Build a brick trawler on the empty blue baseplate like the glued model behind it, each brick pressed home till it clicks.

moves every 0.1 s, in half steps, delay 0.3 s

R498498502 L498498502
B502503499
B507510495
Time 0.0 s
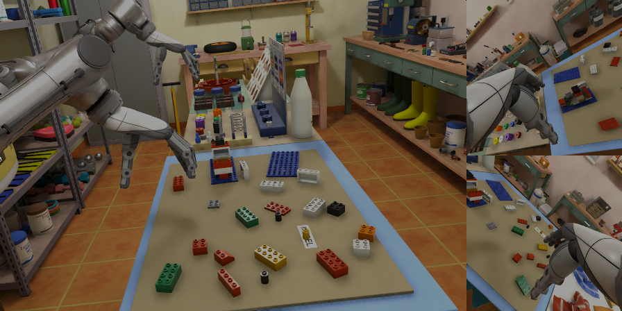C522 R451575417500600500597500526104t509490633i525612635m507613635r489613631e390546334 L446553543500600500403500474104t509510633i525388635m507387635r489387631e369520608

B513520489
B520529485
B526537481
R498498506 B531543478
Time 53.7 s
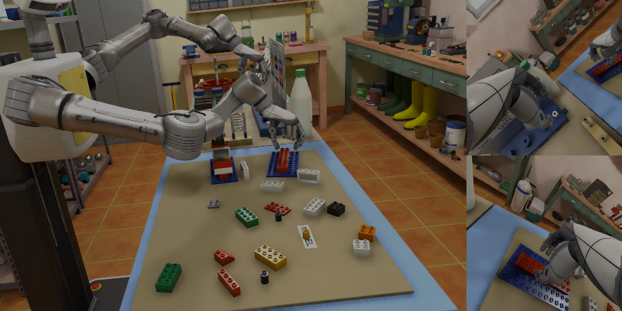C522 R529615544501600500598499481044t514521634i525581635m507580635r489544570e456574472 L508575612500600500401500517044t514479634i526419635m507419635r489456571e412516671

R514492400e487488437
R516492400e481492436
R517494396e480494439
R517496394500502500500e478492441
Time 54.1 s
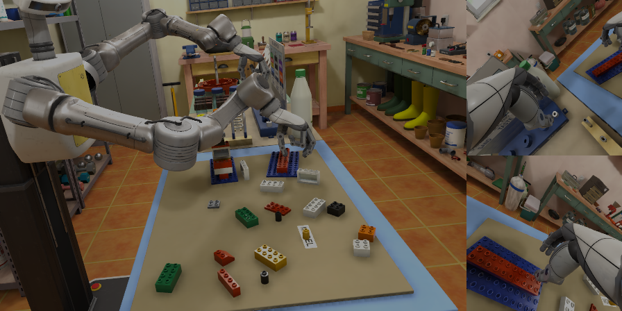C522 R533613522501600500598499480043t514521634i525580635m507581636r489543571e454573455 L508575612500600500401500517044t514479634i526419635m507419635r489456571e412516671

R515498396
R513500398500502500500
R516502400
R516502400
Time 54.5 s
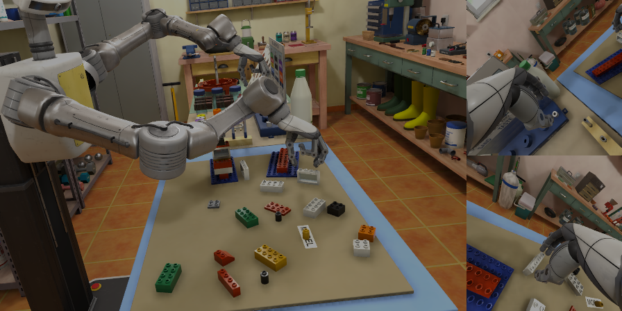C522 R536612502500600500598500480043t514521634i525580635m507580636r489543571e449571440 L508575612500600500401500517044t514479634i526419635m507419635r489456571e412516672

R515502398500502500500e480488463
R515502398e480488467
R513500398e483488470
R513502398
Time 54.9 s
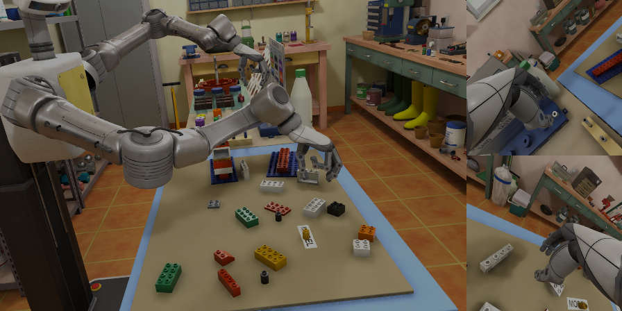C522 R540613479500600500598500478043t514521634i525580635m507580636r489543571e443570429 L508575612500600500401500517044t514479634i526419635m507419635r489456571e412516671

R516502400500502498500
R516502400
R515502398
R514502400500502500500
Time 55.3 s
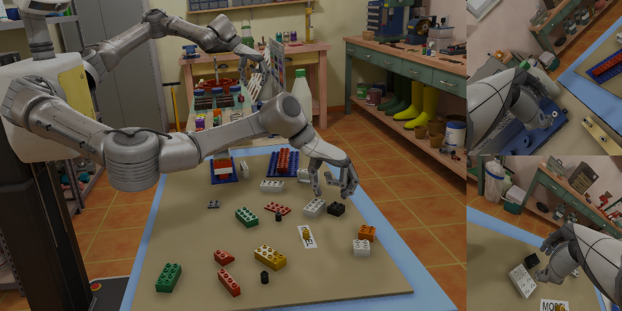C522 R544614454500600500598500478043t514521634i525580635m507580636r489543571e438567421 L508575612500600500401500517044t514479634i526419635m507419635r489456571e412516671

R514500402
R512500415498502498500
R508500438e510490509
R504498463
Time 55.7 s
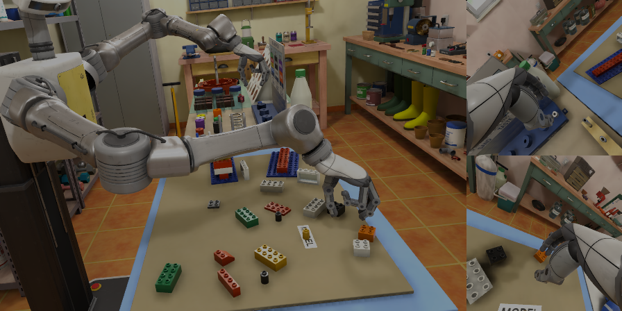C522 R548615432500600501597501477043t514521634i525580635m507580636r489543571e436566418 L508575611500600500401500517044t514479634i526419635m507419635r489456571e412516671

R499496484
hold
hold
hold
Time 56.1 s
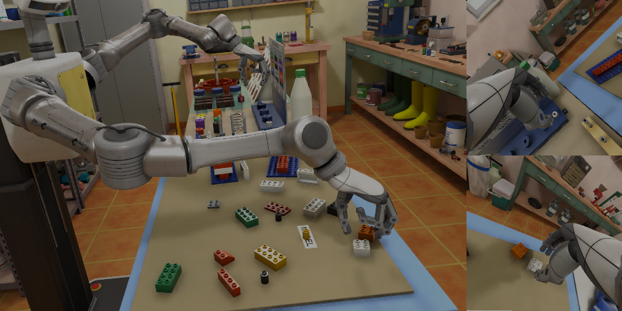C522 R551615417500600500597500476043t514521634i525580635m507580636r489543571e437564418 L508575611500600500401500517044t514479634i526419635m507419635r489456571e412516672

R498498502
R497498505
R497496505
hold
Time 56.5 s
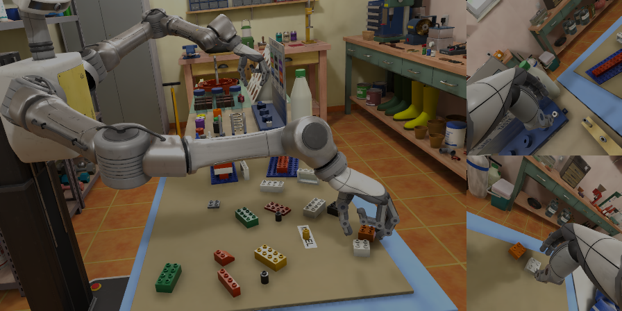C522 R551615417500600500597500476043t514521634i525580635m507580636r489543571e437564418 L508575611500600500401500517044t514479634i526419635m507419635r489456571e412516671

hold
hold
R496512503t500498500i500502501m500502500
R496526501
R496530499500502500500i500502500
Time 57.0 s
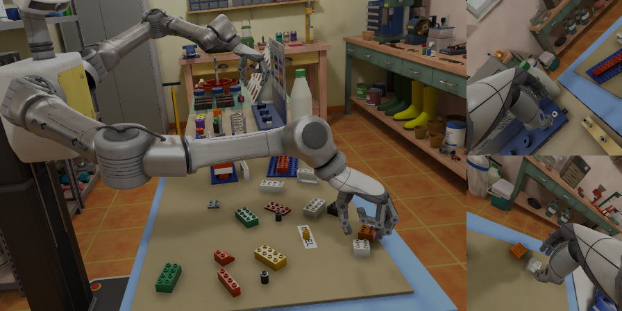C522 R551615417500600500597500476043t514521634i525580635m507580636r489543571e437564418 L508575611500600500401500517044t514479634i526419635m507419635r489456571e412516671

R496530501
R496526501
R496520501
R496512501
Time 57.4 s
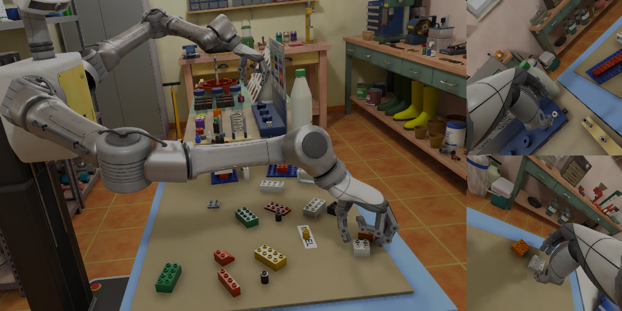C522 R551621417500600500597500475047t513519634i525582636m507582636r489543571e437566418 L508575611500600500401500517044t514479634i526419635m507419635r489456571e412516671

hold
hold
hold
Rt501504500i500497500m500496500
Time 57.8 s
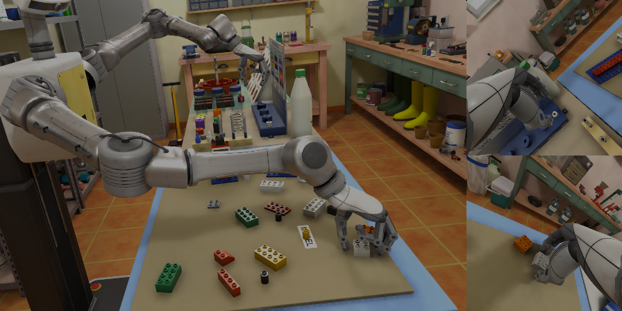C522 R551625417500600500597500475047t513519634i525583635m507582636r489543571e437569419 L508575611500600500401500517044t514479634i526419635m507419635r489456571e412516671

R496500501t501508500i500493500m500492500
Rt502511500i500490500m500490500
Rt502511500i500489500m500489500
R498496502t501506500i500490500m500494500
Rt500507498i500497499m500496498
Rt502525492i498491497m499489495r500500497
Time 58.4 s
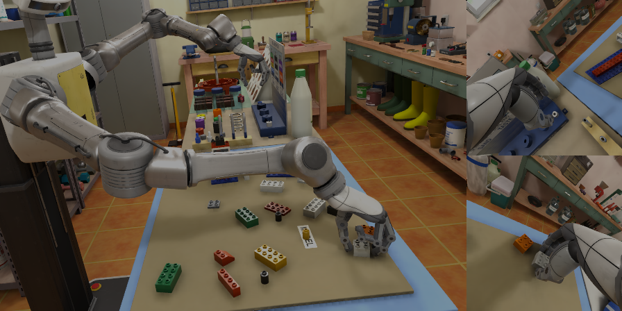C522 R550625417500600500597500475033t515526634i525576635m507575636r489543571e436569419 L508575611500600500401500517044t514479634i526419635m507419635r489456571e412516671

R496494501t505540483i497484494m499482491
R496478503t505543480i497479492m499479490r500500497
R495462509t505543480i498477492m499477490r500500497
R490452538t505542480r500500497
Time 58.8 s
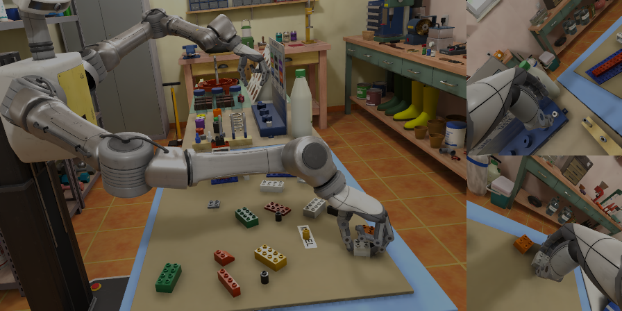C522 R551625417500600500597500475027t515529634i526572636m507572636r489543571e437569419 L508575611500600500401500517044t514479634i526419635m507419635r489456571e412516671

R487454567500498500500t505542480r500500497
R483468582t505542480r500500497
R482482588t505541481i497478492m500478490r500501497e508500509
R483490592t504540482i497479493r500501497e512500514
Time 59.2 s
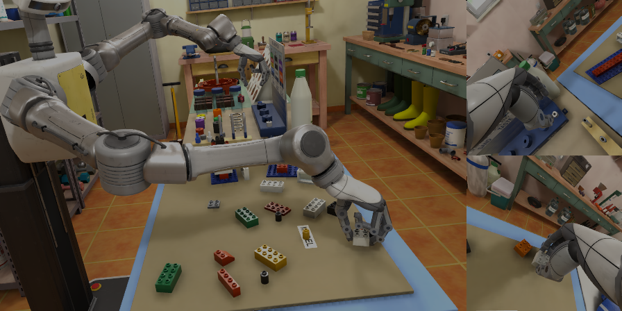C522 R550619421500600500597500475025t515531634i526572635m506572636r489543566e436567418 L508575611500600500401500517044t514479634i526419635m507419635r489456571e412516671

R483490594502498502500t504539483
R482492596t504538483i496480493m499479491r500501498
R482492596500498500500t504537484
R482492596500498500500t504537484m499480491r500502499
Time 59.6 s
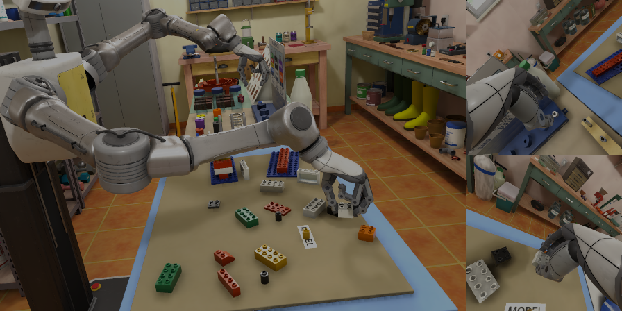C522 R547614440501600499597499476025t515531634i527572635m507572636r489544563e436566418 L508575612500600500401500517044t514479634i526419635m507419635r489456571e412516671

R482492596t504537484
R483492594t504537484i498480493e527502540
R483492594500498500500t504538484
R482490596t504538484m499479491
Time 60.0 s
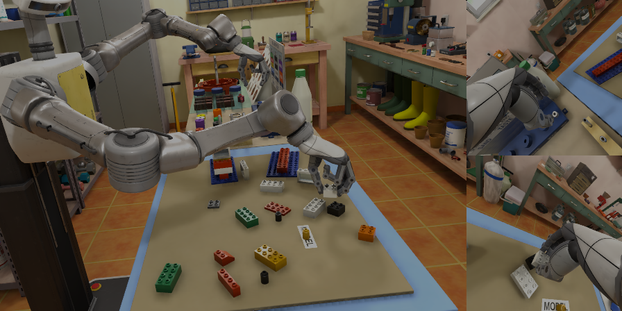C522 R543613461501600500597499477025t515531634i525572635m507572636r489546561e439568423 L508575612500600500401500517044t514479634i526419635m507419635r489456571e412516671

R481492594500498502500t504538484
R481492594t504538484
R482494596500498500500t504537484e528504558
R482496596t503537484m499480491e526502559
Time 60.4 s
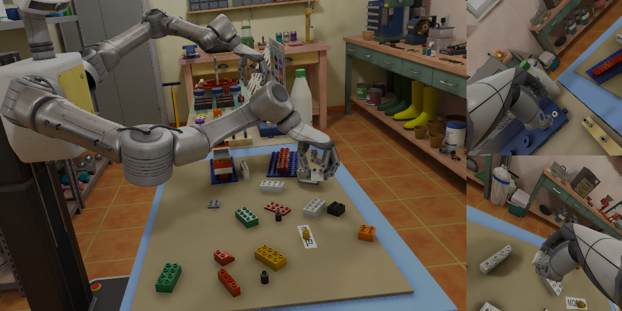C522 R540611482501600500597499478025t515531634i525572635m507572636r489547560e445570431 L508575612500600500401500517044t514479634i526419635m507419635r489456571e412516671

R481498594500498500500t503537484e525504563
R481500592t503537484e521510567
R483502592502498500500t503538484e519508568
R483506592t503538484e520506574
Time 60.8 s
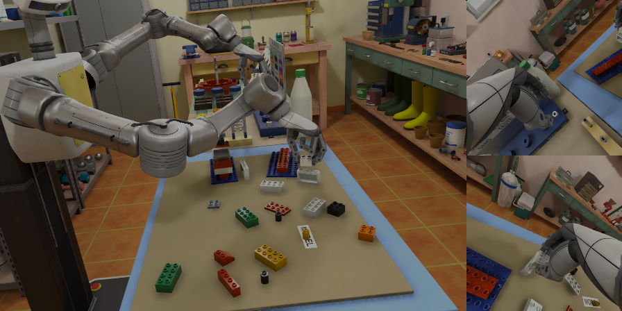C522 R536610504500600500598500479025t515531634i525572635m507572636r489547560e450570443 L508575612500600500401500517044t514479634i526419635m507419635r489456571e412516671

R483506592t503538484e516504574
R481504594500498500500t503537484
R481504592t503537484
R482504586t503537484
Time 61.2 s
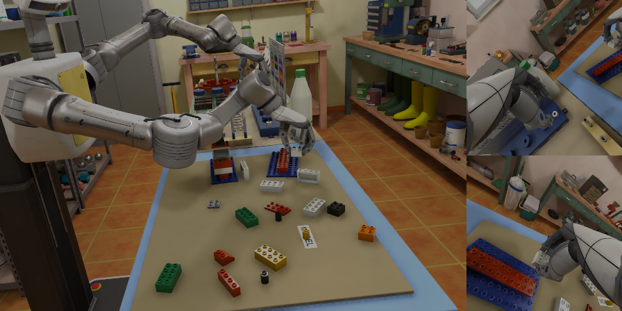C522 R533611525500600500598500480025t515531634i525572635m507572636r489547560e455572457 L508575612500600500401500517044t514479634i526419635m507419635r489456571e412516671

R483506578t503538484
R487512557502498500500t503538484
R491516534t503538484e500504535
R496510513t503537484e501498518
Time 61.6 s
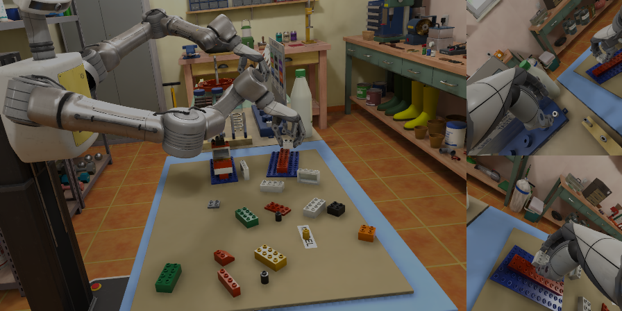C522 R529613543500600500598500481025t515531634i525572635m507572636r489547560e457573474 L508575612500600500401500517044t514479634i526419635m507419635r489456571e412516671

R496502503t503537484
Rt503537484
Rt503537484
Rt503538484
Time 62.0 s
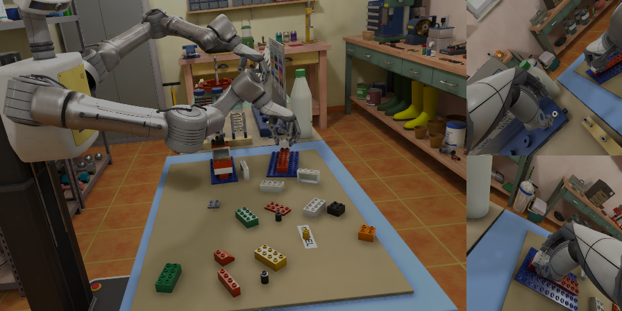C522 R528616555500600500598500481025t515531634i525572635m507572636r489547560e457573482 L508575612500600500401500517044t514479634i526419635m507419635r489456571e412516671

Rt503538484
Rt502537484
Rt502537484
Rt502537484
Rt502537484
R499498496t502537484
R499498494t502537484
Rt502537484
Rt502537484
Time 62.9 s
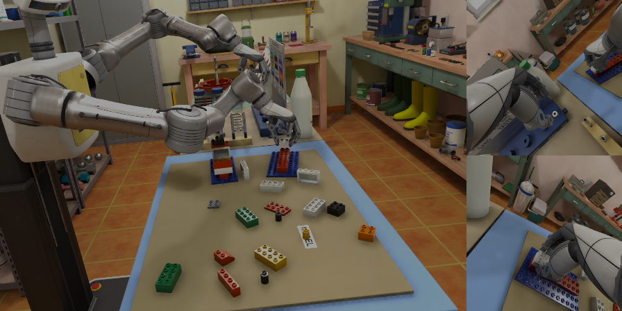C522 R527616555500600500598500482025t515531634i525572635m507572636r489547560e457573481 L508575612500600500401500517044t514479634i526419635m507419635r489456571e412516671

Rt502537484
Rt502537484
R497500496t502537484
R495504495500498500500t502537484
R495510495500496500500t502537484
R497510496t502537484
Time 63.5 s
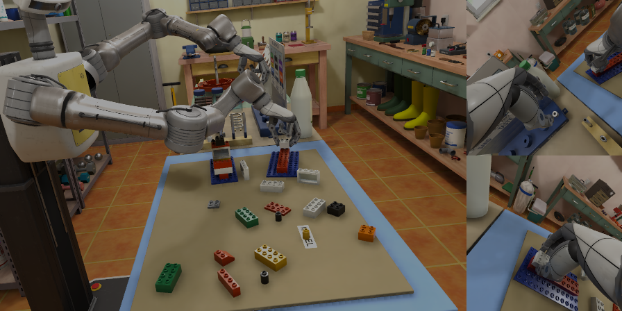C522 R528616554500600500598500482025t515531634i525572635m507572636r489547560e457573481 L508575612500600500401500517044t514479634i526419635m507419635r489456571e412516671

R498508498t502537484
R498502498t502537484
Rt502538484
Rt502538484m499479491
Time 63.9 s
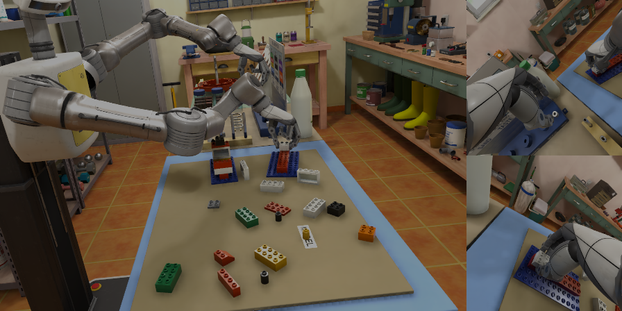C522 R527618554500600500599500483025t515531634i525572635m507572636r489547560e456575480 L508575612500600500401500517044t514479634i526419635m507419635r489456571e412516671

Rt501538484
Rt501538484
Rt501538484
R498502498t501537484
R498508498t501537484
R498514498t501538484
R498516498t501539483i498480493
R498516498t501539483i498479493
R498516498t501540482
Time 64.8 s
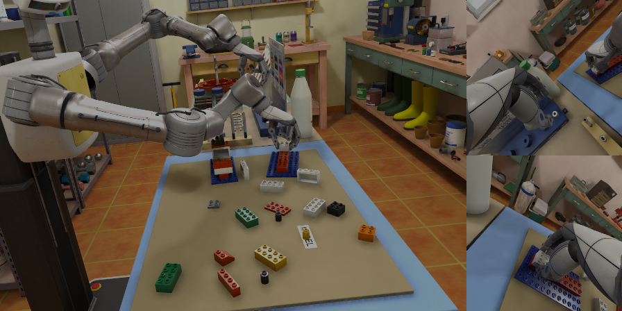C522 R527619554500600500599500483025t515530634i525572635m506572636r489547560e456575480 L508574612500600500401500517044t514479634i526419635m507419635r489456571e412516671

Rt501540482
R498516498t501540482
R498514498t501540482
R498508498t501540482
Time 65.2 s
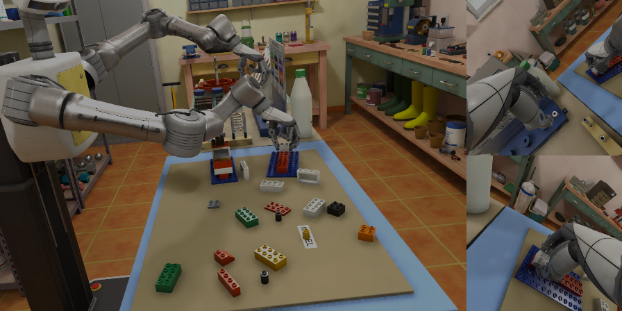C522 R527619554501600500599499483025t515530634i526572635m506571635r489547560e456576480 L507574612500600500401500517044t514479634i526419635m507419635r489456571e412516671

R496504499t501540482
Rt501540482
Rt501540482
R496504499t501540482
Rt501540482
Rt500523493i499488497m500488496
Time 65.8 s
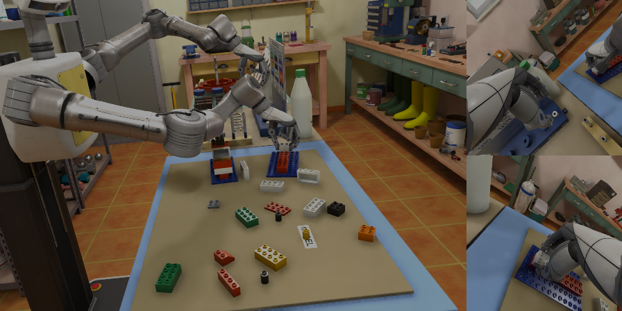C522 R527619554500600500599500483025t515530634i526572635m506571635r489547560e456576480 L508575612500600500401500517044t514479634i526419635m507419635r489456571e412516671

R498500498t500502500i500499500m500499500
Rt500499500i500501500m500501500
R496500499
Rt500500499i500501500m500501500
hold
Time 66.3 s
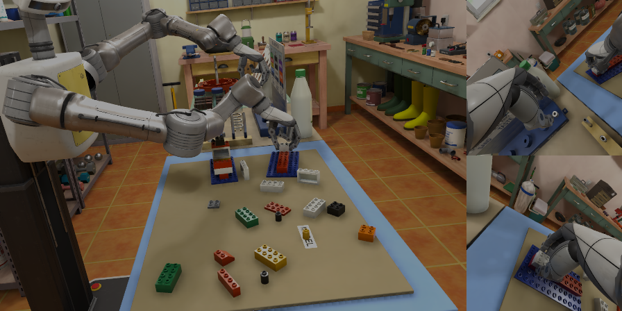C522 R527619554500600500599500483028t515529634i526573636m507572636r489547560e456576480 L508575612500600500401500517044t514479634i526419635m507419635r489456571e412516671

Rt499496500i500504500m500504500
R498498498t499492500i500509500m500508500r500498505
R498490498t498490500i500512499m500511499r500497507
R497472496t498490500i500511500m500510499r500497507
R489460482500496500500t498490500i500510500m500510500r500499506
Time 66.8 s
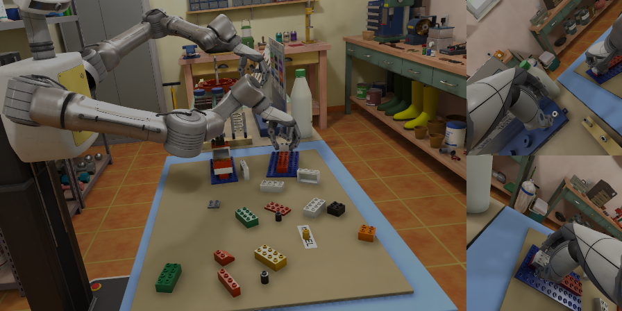C522 R527619554500600500599500483031t515527634i526575636m507575636r489547560e456576480 L508575612500600500401500517044t514479634i526419635m507419635r489456571e412516671

R474458452500488498500t498490500i500509500m500510500e502488437
R463468425500480500500t498490500i500510500m500510500e494494402
R457486412500474502500t499492500i500508500m500508500r500500501e484502389
R452498409500472502500i500504500m500504500e473508387
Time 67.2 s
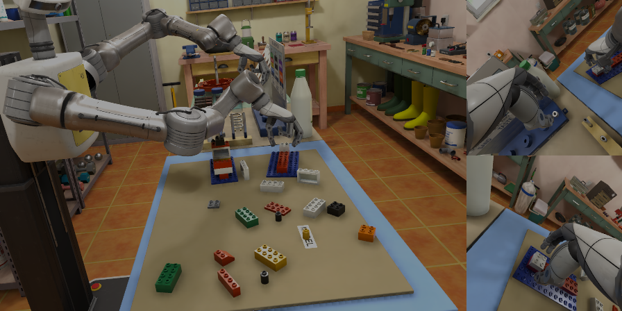C522 R526615552500600500599500485057t513515634i526589635m507588635r490543569e457574478 L508575612500600500401500517044t514479634i526419635m507419635r489456571e412516671

R452502407500472500500i499500500e465506386
R450502405500472500500e457500386
R449504403498472502500i500499500
R449502403498472502500
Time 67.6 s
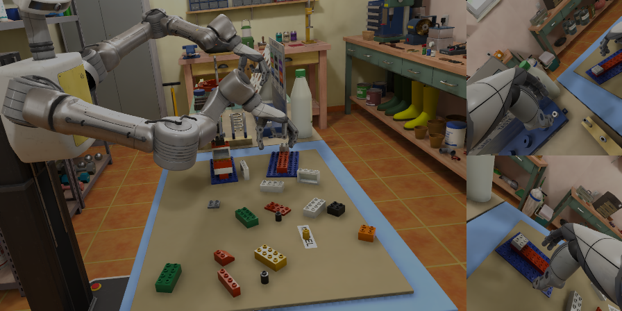C522 R517611535501600500600499502078t511504634i526599635m507598635r489543571e453574454 L508575612500600500401500517044t514479634i526419635m507419635r489456571e412516671

R449502403500470502500
R449504401500470502500
R449504401500472502500
R449502403500472502500e420458410
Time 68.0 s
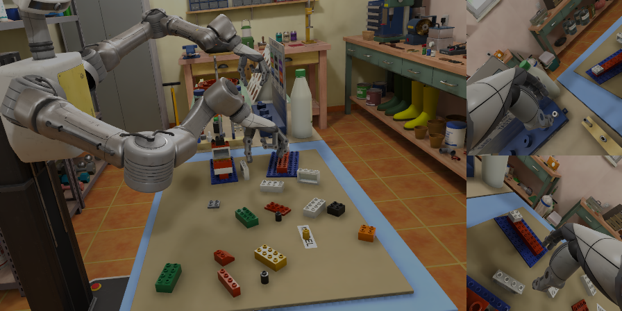C522 R508611517501600500598499521078t511504634i525598635m507598635r489543571e442573429 L508575612500600500401500517044t514479634i526419635m507419635r489456571e412516672

R450502405500472502500e417448417
R449502403500472502500
R449502403500472502500
R449502403500472500500
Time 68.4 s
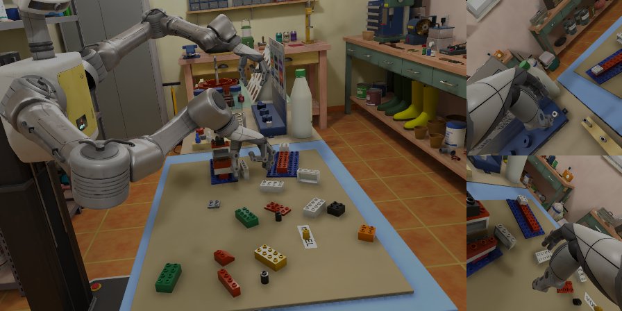C522 R496612493501600500590499544078t511504634i526598635m507598635r489543571e425567407 L508575612500600500401500517044t514479634i526419635m507419635r489456571e412516671

R449502403500472500500
R449500403500472502500
R450500405500472502500
R452502405498472502500
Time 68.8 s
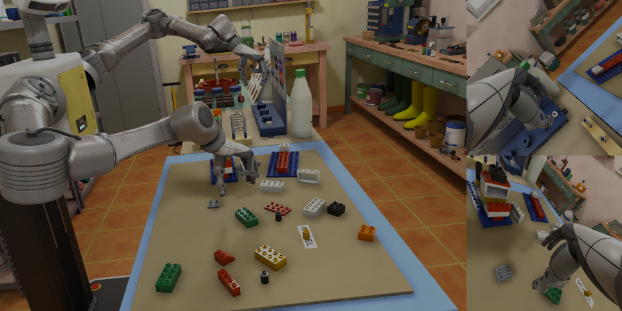C522 R485613473501600500578499563078t511504634i526598635m507598635r489543571e405554392 L508575611500600500401500517044t514479634i526419635m507419635r489456571e412516671

R451504403498472502500
R449502403500472500500
R449500403500472500500
R449500403498472502500
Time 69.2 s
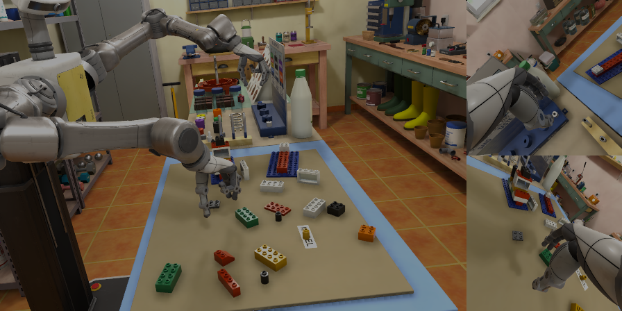C522 R474614452500600500563500578078t511504634i526598635m507598635r489543571e388538386 L508575611500600500401500517044t514479634i526419635m507419635r489456571e412516671

R452500405498472502500
R450502405500472502500
R450502407500472502500
R456500416500474502500
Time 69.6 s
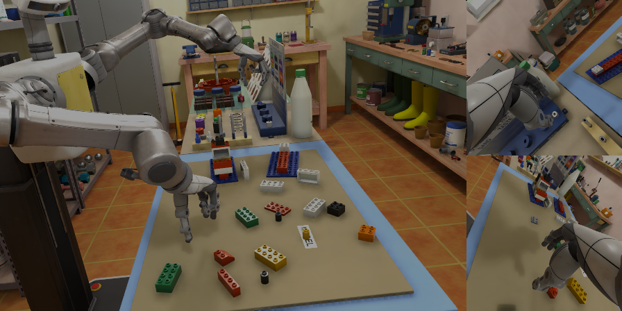C522 R463614431501600500545500589078t511504634i526598635m507598635r489543571e378528386 L508574611500600500401500517044t514479634i526419635m507419635r489456571e412516671

R465500435498480502500
R477500457498488500500
R489498482
hold
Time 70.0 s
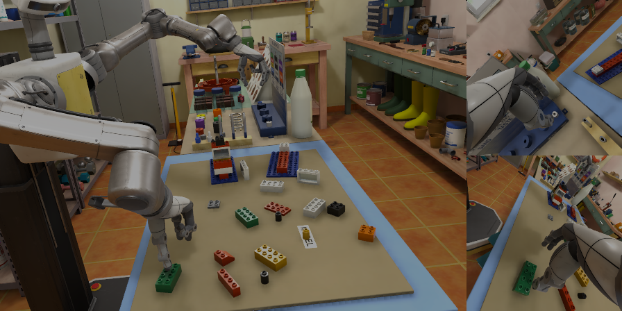C522 R453615411501600501525499597078t511504634i526598635m507598635r489543571e374524386 L508575611500600500401500517044t514479634i526419635m507419635r489456571e412516671

hold
hold
hold
hold
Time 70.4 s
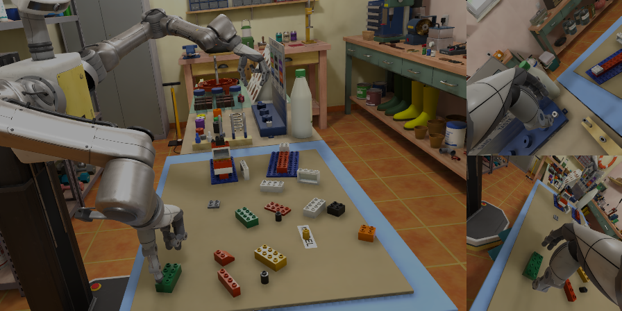C522 R450615405501600500520500598078t511504634i526598635m507598635r489543571e373523386 L508575611500600500401500517044t514479634i526419635m507419635r489456571e412516671

R499498504
hold
hold
hold
R496512503
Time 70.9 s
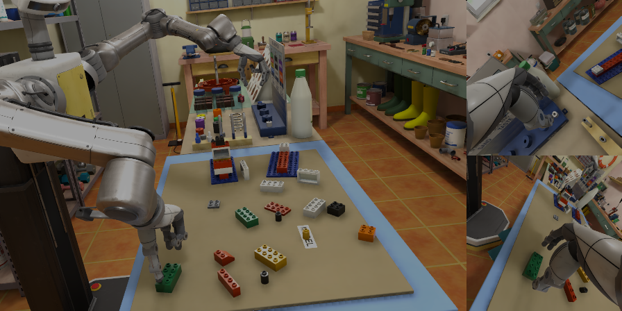C522 R451615406500600500520500598078t511504634i526598635m507598635r489543571e373524386 L508575611500600500401500517044t514479634i526419635m507419635r489456571e412516671

R497526505
R499530504
R498528502
R496526501
R496522501
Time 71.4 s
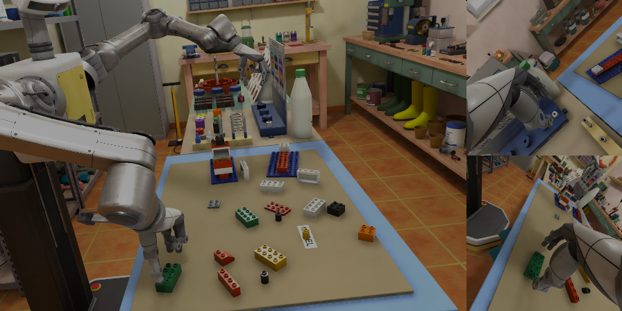C522 R450618406500600500520500598078t511504634i526598635m507598635r489543571e374525386 L508575611500600500401500517044t514479634i526419635m507419635r489456571e412516671

R498512502
hold
hold
hold
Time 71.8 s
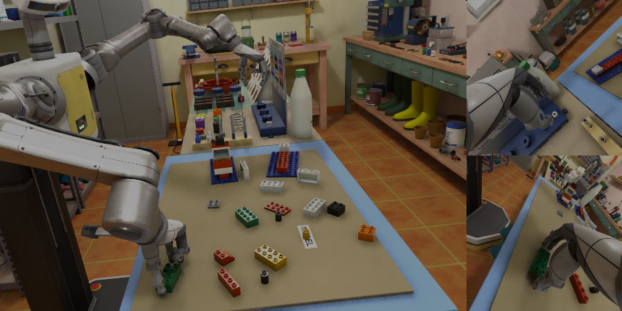C522 R450625406500600500520500598078t511504634i526598635m507598635r489543571e375529385 L508575611500600500401500517044t514479634i526419635m507419635r489456571e412516671

hold
Rt500501500i500498500m500498500
R498500500t501505500i500495500m500495500
Rt501508500i500492500m500492500
Rt502510500i500490500m500490500
Rt502511500i500489500m500489500
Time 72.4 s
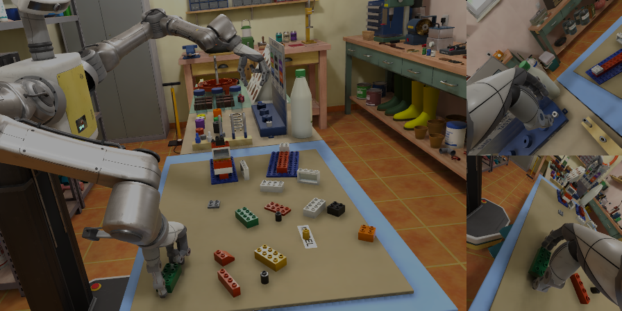C522 R451625406500600500520500598077t511504634i526597635m507597635r489543571e375529385 L508575611500600500401500517044t514479634i526419635m507419635r489456571e412516671

Rt500504500i500498500m500498500
Rt501521497i499492499m500493498r500500498
R498494502t503538492i498484498m500485496r500500497
R502476510t504545487i498478496m499479494r500500497
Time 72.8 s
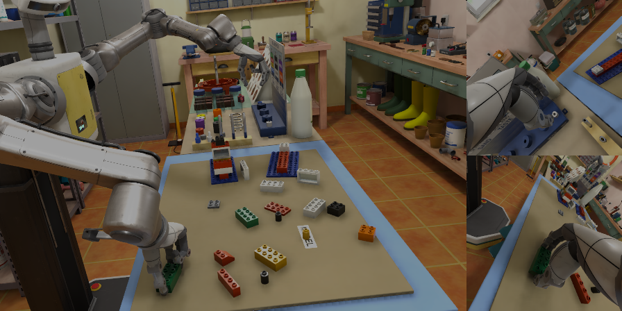C522 R451625406500600500520500598060t512511634i526587636m507588636r489543571e375529385 L508575611500600500401500517044t514479634i526419635m507419635r489456571e412516671

R508460521500502500500t504543488r500500497
R520462545500512500500t504545486i498474495m499475493r500500497
R534474569500524500500t504545486r500500497
R545484586500530500500t504543488i498475496m500476494r500500497
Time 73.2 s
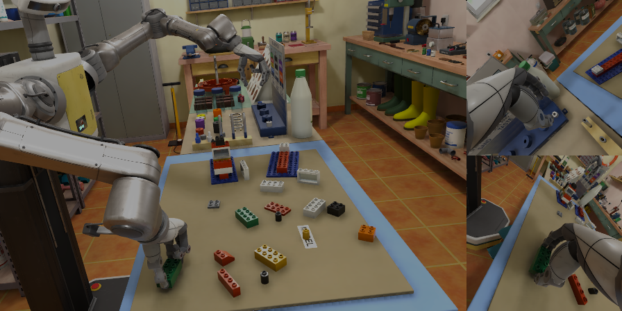C522 R451622407500600500520500598057t513515634i526588635m507588635r490543568e375528385 L508575611500600500401500517044t514479634i526419635m507419635r489456571e412516671

R548490593500530500500t503540489i498477496m500478494r500501497
R549492597500530500500t503537491i498480497m499481495r500501497e530522499
R549492597502532498500t502533493i498483497m499483496
R549490599502532498500t502529494i498484498m499485497r500501498
